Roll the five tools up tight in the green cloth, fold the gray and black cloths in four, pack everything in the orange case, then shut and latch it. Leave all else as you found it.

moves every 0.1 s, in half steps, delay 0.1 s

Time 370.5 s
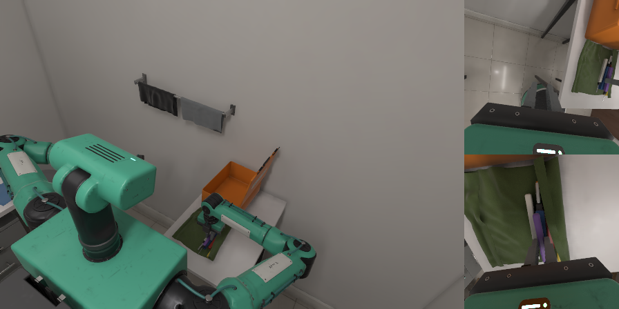C538 R499756434500600500590500455012e570690375 L422730466530594513586479454020e316661442

R503498528501506499497e489490517
R503498528501506499497e488494516
R505498530500506500497e486500514
R505502521500504500497e489502512
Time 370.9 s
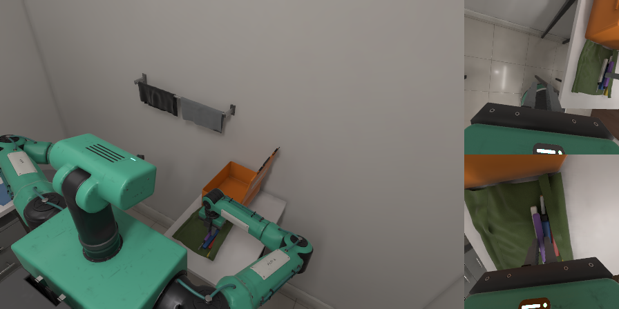C538 R500756440500600500587500452012e567689378 L422730467530594513586479454020e316661442

R503504508501502501497
R501506499501500501497
R501506496501500499497
R501504499501500499497
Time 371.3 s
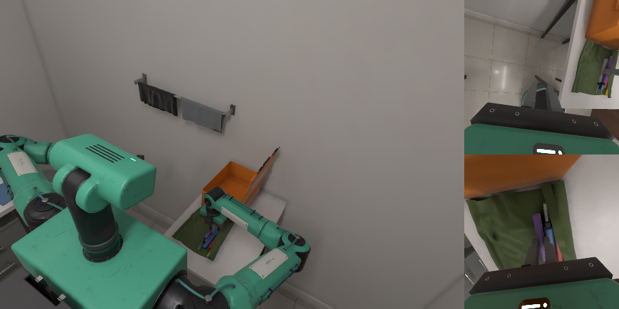C538 R501757443500600500587500450012e566690379 L422730467530595513586479454020e316661442

R501502499500500500497
R500500497500500500497
R500498497500500500497
R500498497500500500497
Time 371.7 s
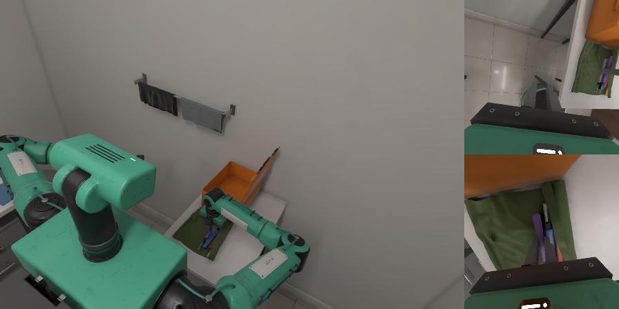C538 R501758443500600500587500450012e566690379 L422730467530594513586479454020e316661442

R501498499500500500497
R501500499500500500497
R500502497501500501497
R500500497501500501497
R501498496500500500497
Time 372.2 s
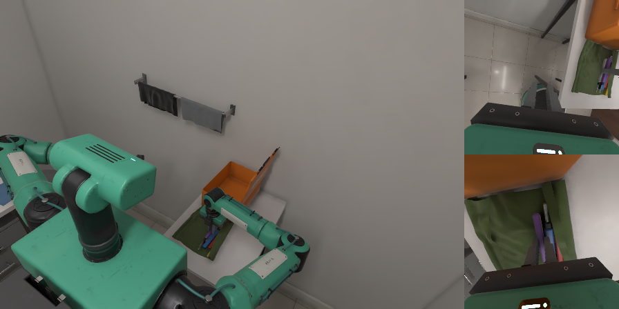C538 R500759443500600500587500450012e566691379 L422730467530594513586479454020e316661442

R500498497500500500497
R500498497500500500497
R501498499500500500508
hold
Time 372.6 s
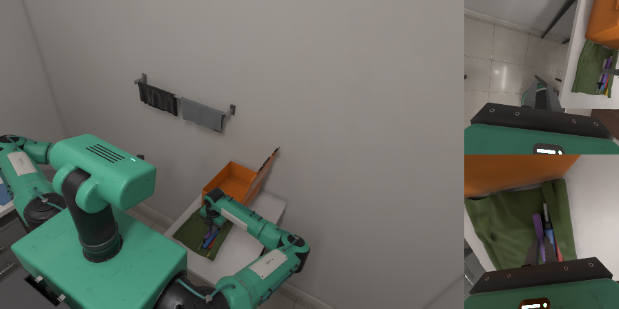C538 R500759443500600500587500450012e566691379 L422730466530594513586479454020e316661442

hold
hold
R500492497500500500503
R500482494
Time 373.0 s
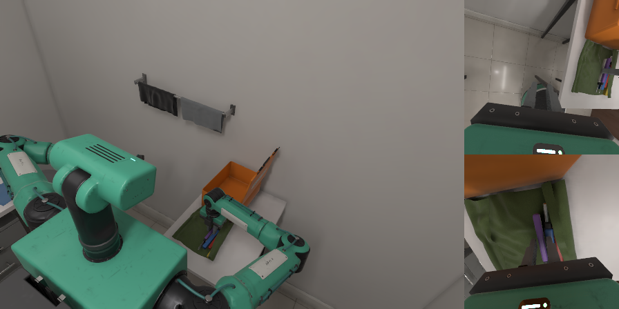C538 R501758443500600500587500450023e566691379 L422730466530594513586479454020e316661442

R498474493
R500472492
R497478480
R492490459
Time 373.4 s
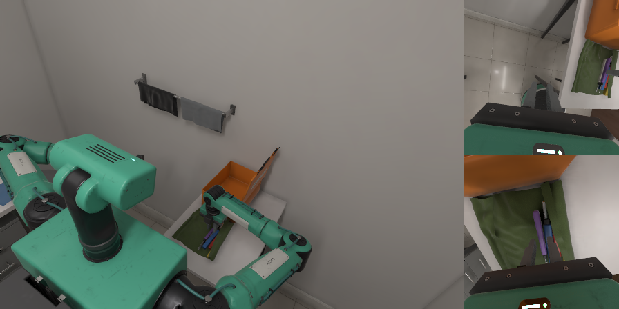C538 R500753442500600500587500450023e567689379 L422730466530594513586479454020e316661442

R489496442500500500503
R489498437e517500480
R487498438
R486496439
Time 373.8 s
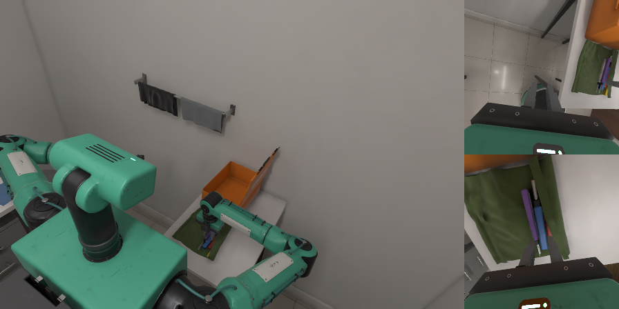C538 R498752430500600500587500450026e571689374 L422730466530594513586479454020e316661442

R489504448 L501498499
R494514463
R497522475500500500500
R495524479
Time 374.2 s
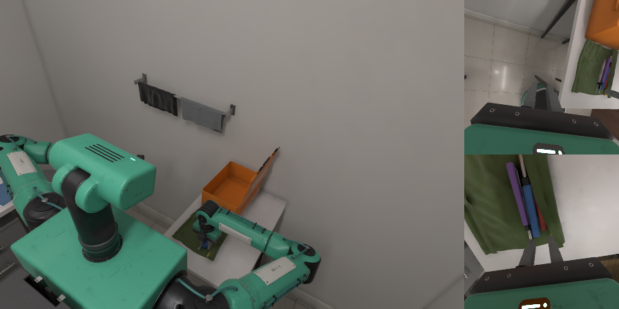C538 R496755421500600500587500450026e573691371 L422730467530594513586479454020e316661442

R500518483
R508508486
R515502487
R517502488
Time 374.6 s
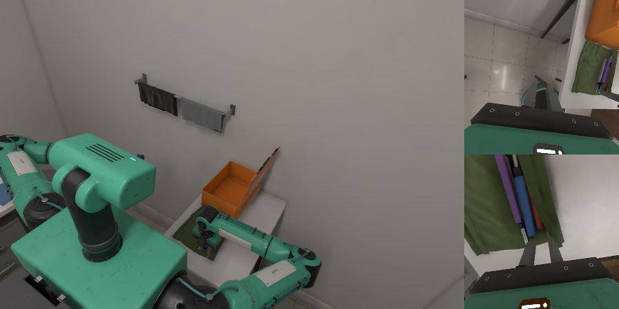C538 R496758418500600500587500450026e574693368 L422730467530594513586479454020e316661442

R515502490
R515500490
R513498493
hold
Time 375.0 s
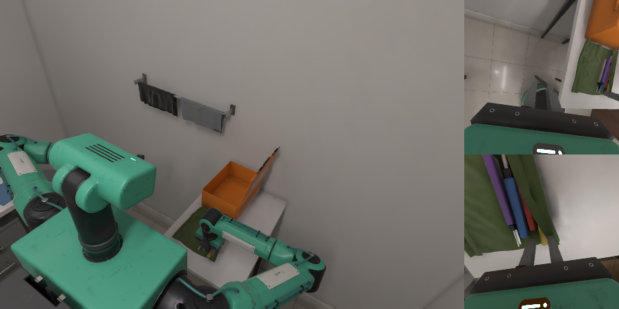C538 R500758416500600500587500450026e576693365 L422730467530594513586479454020e316661442

hold
hold
R500502497
R500506494500498500497
R501508493e500500500
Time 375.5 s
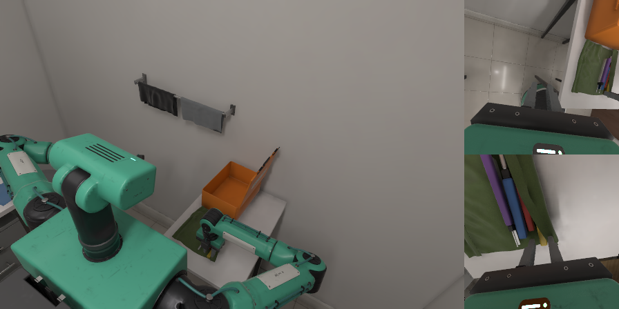C538 R500759415500600500587500450026e576693364 L422730467530594513586479454020e316661442

R500508494e501498501
R501506496
R501504496500500500505
R504504496
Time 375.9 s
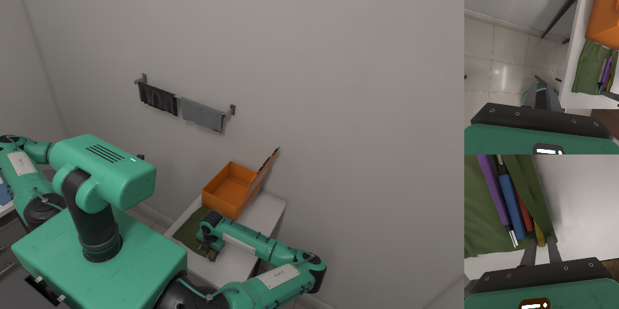C538 R500761415500600500587500451025e577693364 L422730467530595513586479454020e316661442

R504504496
hold
hold
hold
R500498497503502500495
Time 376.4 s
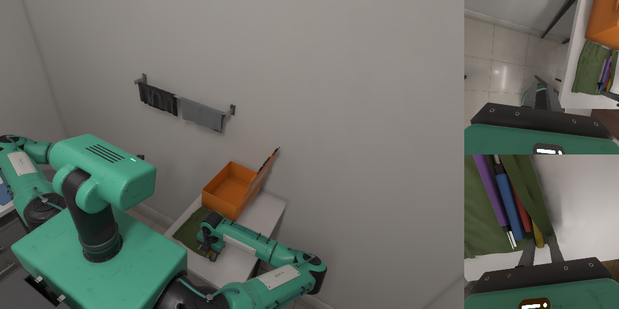C538 R500761414500600500587500451028e577693364 L422730467530594513586479454020e316661442

R499498499
R499500499500500500495
R501500499500500500495
hold
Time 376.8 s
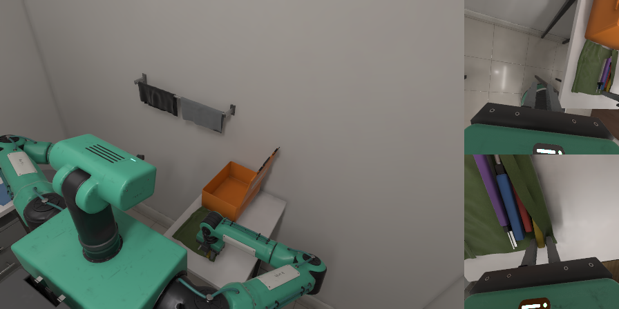C538 R500762415500600500587500450018e577694364 L422730467530594513586479454020e316661442

hold
R500498497
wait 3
R501498499500500500492
hold
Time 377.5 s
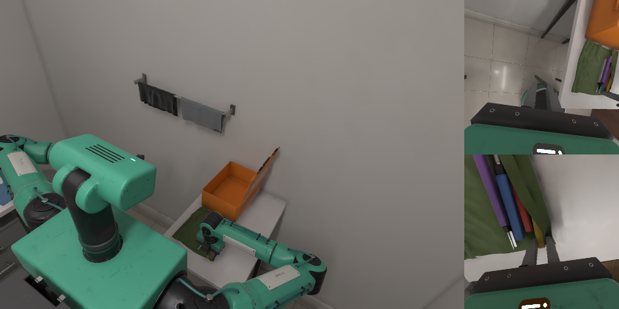C538 R500762415500600501587500450018e577694364 L422730467530594513586479454020e316661442

hold
R500502497
hold
R500500497500502500493
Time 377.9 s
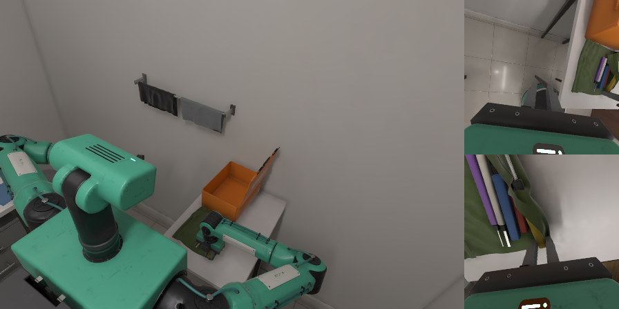C538 R500761415500600500587500451017e577693364 L422730467530595513586479454020e316661442

hold
hold
R501498499501502501500
hold
hold
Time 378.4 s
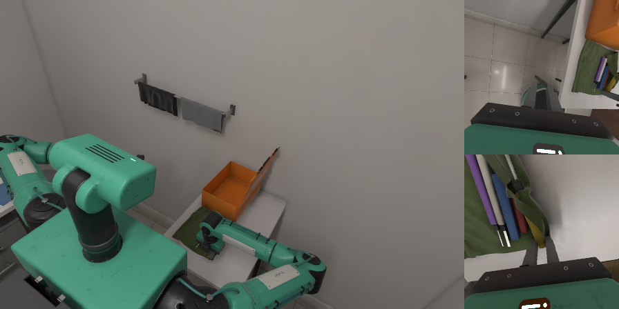C538 R500761415500600500587500451017e577693364 L422730467530594513586479454020e316661442

R500492497
R501486496
R503482497
R503480497
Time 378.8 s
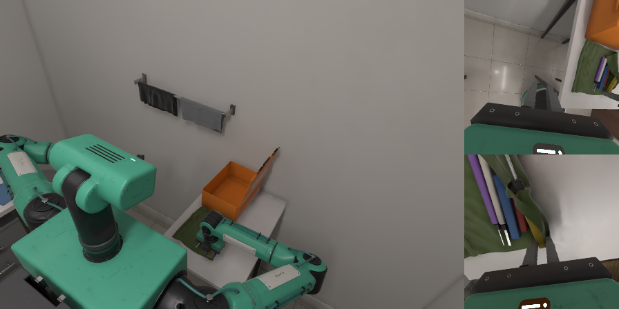C538 R500760414500600500587500451017e577693364 L422730467530595513586479454020e316661442

R503480497500504503500
R503482497
hold
hold
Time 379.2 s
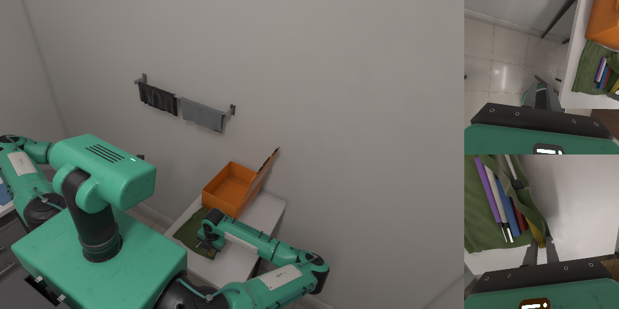C538 R501756414499600500587501450017e578691363 L422730467530594513586479454020e316661442

hold
hold
hold
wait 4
R504498496506504508500
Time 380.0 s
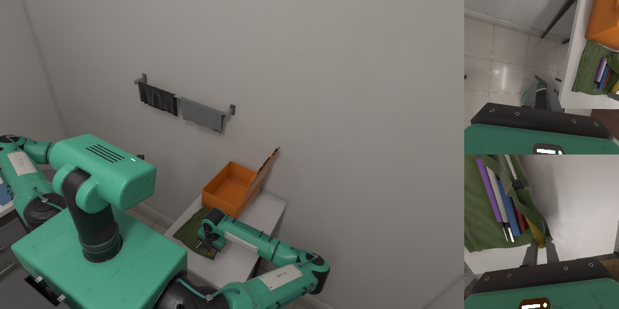C538 R501756414499600500587501450017e578691363 L422730467530594513586479454020e316661442

R507496496512504517500
R510496496513502521500
R510498496512500522500
R508500494512502522500
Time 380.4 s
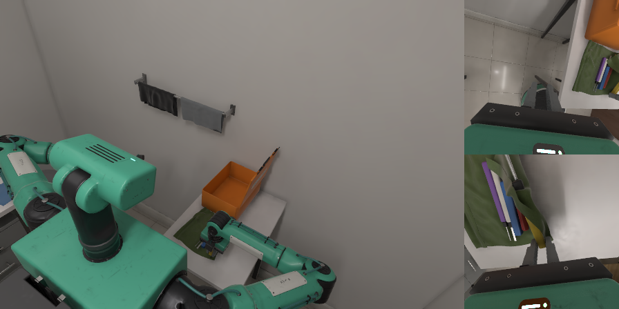C538 R502756414489599506586513450017e582692355 L422730467530594513586479454020e316661442

R507498496513502521500
R507498496513502521500
R508498494512502522500e519498446
R507500496513500524500
